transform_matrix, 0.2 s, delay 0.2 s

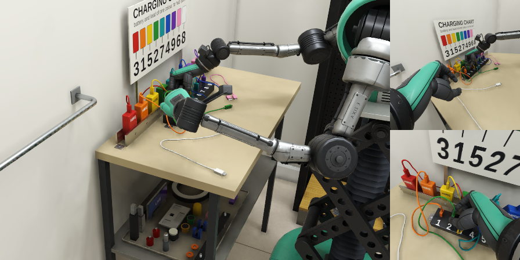R 607 61 62, 0 47 -88, 100 -1 -1, 3, tips 15 34 124, 16 59 126, 6 44 73, -10 40 65, -21 40 59. L 456 304 163, 7 -62 -78, -79 45 -42, 8, tips 15 -31 125, 15 -64 125, 6 -44 74, -10 -40 66, -21 -39 60. Base. Camera 13 1311 744, 33 -80 -50, -91 -40 4
right matrix: 0.010 1.000 -0.002 0.607 0.881 -0.008 0.473 0.061 0.473 -0.006 -0.881 0.062; gripper: 0.003; thumb: 0.015 0.034 0.124; index: 0.016 0.059 0.126; middle: 0.006 0.044 0.073; ring: -0.010 0.040 0.065; little: -0.021 0.040 0.059
left matrix: -0.609 -0.790 0.067 0.456 -0.647 0.446 -0.619 0.304 0.459 -0.421 -0.783 0.163; gripper: 0.008; thumb: 0.015 -0.031 0.125; index: 0.015 -0.064 0.125; middle: 0.006 -0.044 0.074; ring: -0.010 -0.040 0.066; little: -0.021 -0.039 0.060
base: 0.000 0.000 0.000

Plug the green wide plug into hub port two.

right matrix: 0.010 1.000 -0.002 0.607 0.881 -0.007 0.473 0.062 0.473 -0.007 -0.881 0.059; gripper: 0.000; thumb: 0.021 0.075 0.103; index: 0.025 0.020 0.102; middle: 0.006 0.044 0.069; ring: -0.010 0.040 0.061; little: -0.020 0.041 0.055
left index: 0.015 -0.063 0.126
